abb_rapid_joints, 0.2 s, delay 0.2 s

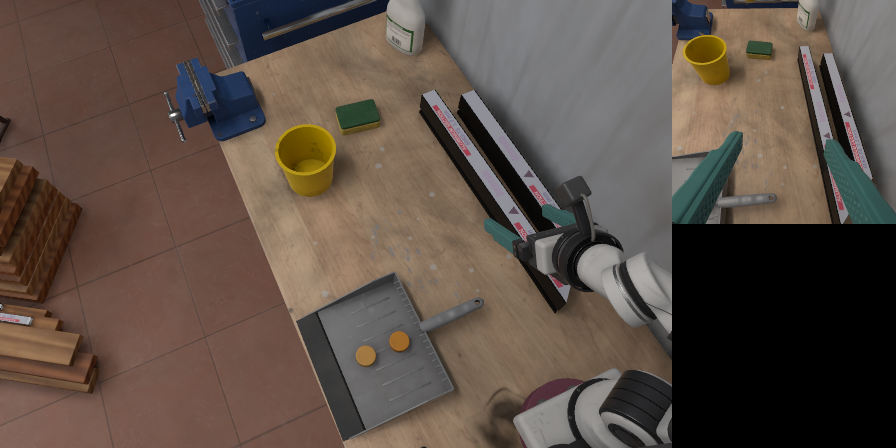R joints -24 -37 137 -46 53 -144, 280 24 1236, 69 -11 -71, -17 -99 -1, 75. Camera 64 361 1907, 43 -13 -89, -40 -91 -5
MoveAbsJ [-24.3,-37.5,137.0,-46.3,53.4,-144.4], vmax, fine, tool0;
g_MoveTo 75.0;

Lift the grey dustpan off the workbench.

MoveAbsJ [-23.8,-24.4,143.8,-50.8,28.5,-122.7], vmax, fine, tool0;
g_MoveTo 69.0;
